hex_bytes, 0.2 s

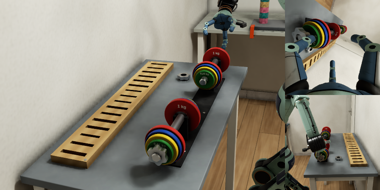R 296 471 1549, -27 40 -88, -32 -90 -31, 103, tips 0 -58 146, 53 30 146, -52 30 146. Base. Camera 635, -3 42 91, 100 6 0

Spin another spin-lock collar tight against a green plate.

6D87DB81880080080048580080E804800800800800800800807801802
